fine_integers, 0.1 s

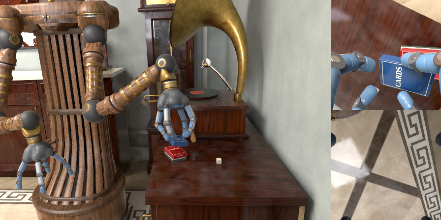R 485 74 600, 4 11 -99, 91 40 8, 195, tips 0 -110 179, 109 0 179, 0 109 179, -109 0 179. L 554 687 833, 33 15 -93, -32 -91 -26, 61, tips 0 46 178, 35 0 175, 0 -35 175, -50 -6 179. Camera 1488 723 1197, -96 -8 -27, -7 100 -4
48473,7360,60020,-16906,-26093,-1780,19540,0,-10957,17894,10937,2,17900,0,10937,17899,-10937,2,17900,55448,68738,83299,-28447,5305,-4466,6103,0,4583,17804,3473,1,17527,-1,-3480,17534,-4991,-645,17893

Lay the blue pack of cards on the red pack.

48483,7367,60028,-16907,-26097,-1812,19540,0,-10955,17894,10935,2,17900,0,10935,17900,-10935,2,17900,53666,68249,82966,-28633,4051,-4225,4595,0,3905,17623,3461,1,17532,-1,-3467,17539,-3688,226,17490
